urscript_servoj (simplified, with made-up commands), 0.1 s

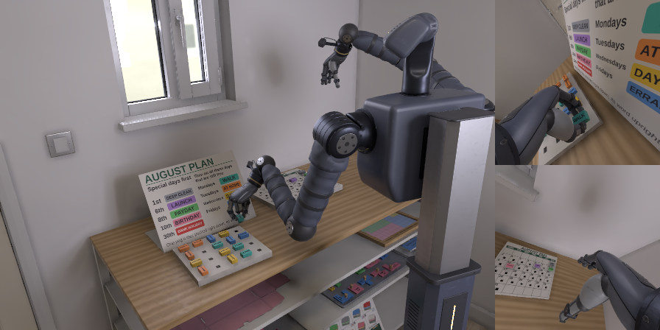R joints 108 18 -72 77 -110 97 -126, 614 -54 516, 0 0 -100, 100 0 0, 96, tips 15 -12 123, 21 106 124, 4 106 125, -13 107 122, -28 104 102. L joints 12 12 4 102 -33 -113 77, 446 421 80, -1 7 -100, 14 -99 -7, 17, tips 15 -30 124, 24 -62 125, 7 -62 125, -9 -41 58, -21 -40 53. Torso joints 765. Base. Camera -792 725 745, 90 -26 -34, -29 -95 -6
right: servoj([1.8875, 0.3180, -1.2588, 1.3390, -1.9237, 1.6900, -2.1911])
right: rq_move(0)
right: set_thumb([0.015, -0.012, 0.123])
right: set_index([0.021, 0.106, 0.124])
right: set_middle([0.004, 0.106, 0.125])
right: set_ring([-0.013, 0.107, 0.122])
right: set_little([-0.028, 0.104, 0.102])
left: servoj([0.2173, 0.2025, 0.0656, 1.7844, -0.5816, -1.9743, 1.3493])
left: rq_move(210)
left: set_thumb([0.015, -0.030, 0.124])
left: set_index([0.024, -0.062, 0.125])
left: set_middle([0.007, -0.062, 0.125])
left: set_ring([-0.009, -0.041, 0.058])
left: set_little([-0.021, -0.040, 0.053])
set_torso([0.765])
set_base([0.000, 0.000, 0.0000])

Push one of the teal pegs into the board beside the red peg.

left: servoj([0.2187, 0.2060, -0.0345, 1.8329, -0.5410, -1.9365, 1.2656])
left: rq_move(249)
left: set_thumb([0.016, -0.042, 0.121])
left: set_index([0.022, -0.055, 0.123])
left: set_middle([0.006, -0.057, 0.123])
left: set_ring([-0.010, -0.041, 0.056])
left: set_little([-0.021, -0.041, 0.052])
